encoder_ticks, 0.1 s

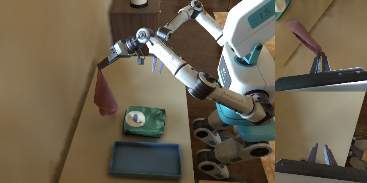R joints 124 37 -112 100 110 -82 -31, 483 -174 902, 14 0 -99, -99 2 -14, 28. L joints 121 5 -96 46 78 -70 1, 742 75 1143, 81 2 -59, 39 73 56, 8. Torso joints 207. Base. Camera 495 862 1790, 7 -69 -72, -100 -6 -5
3463,2472,774,3189,3294,1119,1691,28,3426,2106,958,2569,2931,1255,2064,8,207,0,0,2048

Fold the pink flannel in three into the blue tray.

3463,2472,774,3190,3294,1120,1692,28,3435,2072,959,2547,2939,1249,1976,6,207,0,0,2048
